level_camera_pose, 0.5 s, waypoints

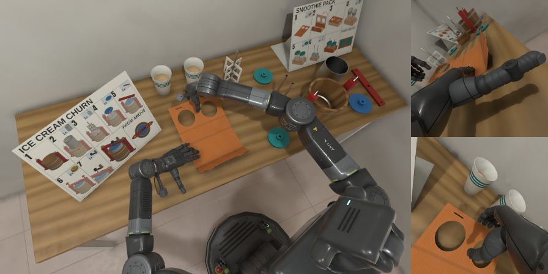R 14 860 556, 6 99 -12, -44 14 89, 64, tips 15 7 125, 21 86 125, 4 87 125, -12 87 122, -27 89 109. L -28 968 310, 19 97 14, -81 24 -53, 96, tips 123 -11 37, 24 -129 112, 3 -137 115, -16 -127 112, -38 -123 85. Base. Camera 949, 7 90 42, 100 -8 0
R503715389506599488456514589064t500500500i500500500m500500500r500500500l500500500 L493742327519597514419524447096t500500500i500500500m500500500r500500500l500500500 B500500500

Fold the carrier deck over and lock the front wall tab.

R502720396509598482456520588065t500500501l500501500 L493744327517598511418520446090t500500499i498499500m506513508r504506505l500500501
